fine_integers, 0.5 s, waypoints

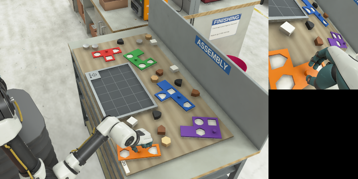R 448 -283 55, 0 0 -100, 98 21 0, 22, tips 15 28 124, 24 65 125, 6 65 125, -10 40 66, -21 39 60. Base. Camera 36 -823 1021, 43 60 -68, 81 -58 0
44817,-28282,5482,19780,24383,17,2199,1509,2837,12439,2382,6548,12531,601,6524,12548,-989,4032,6631,-2148,3902,5965,0,0,0

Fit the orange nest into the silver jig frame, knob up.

44793,-28331,3531,19783,24402,10,0,1516,3354,12457,2388,5694,12543,601,5564,12560,-972,4038,6678,-2122,3906,6010,-14,20,0
